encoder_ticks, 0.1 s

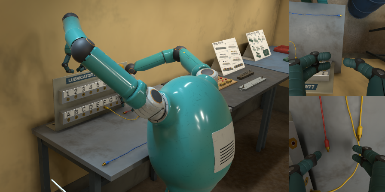R joints 104 56 -102 88 107 -66 -135, 524 -186 56, 0 5 -100, -100 -4 0, 70, tips 0 -44 144, 12 43 145, -12 43 145. L joints 144 69 -112 80 132 -106 -56, 440 268 386, -13 1 -99, 1 100 1, 24, tips 0 22 129, 12 -20 130, -12 -20 130. Torso joints 471. Base. Camera -756 1201 861, 60 -72 -36, -75 -65 5
3236,2685,893,3049,3260,1302,517,70,0,-44,144,12,43,145,-12,43,145,3690,2833,777,2957,3551,847,1410,24,0,22,129,12,-20,130,-12,-20,130,471,0,0,2048

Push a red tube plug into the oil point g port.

3234,2680,883,3045,3260,1314,518,70,0,-44,144,12,43,145,-12,43,145,3691,2834,778,2957,3551,846,1411,24,0,22,129,12,-20,130,-12,-19,130,471,0,0,2048
